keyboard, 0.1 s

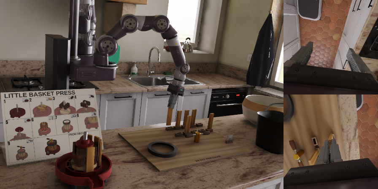R 212 465 1560, -17 98 -10, -48 0 88, 8. L -355 271 2093, 0 100 0, -50 0 87, 94. Base. Camera 623, 2 26 97, 100 -10 0

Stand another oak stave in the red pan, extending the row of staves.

R> a20 r5 s13 x8
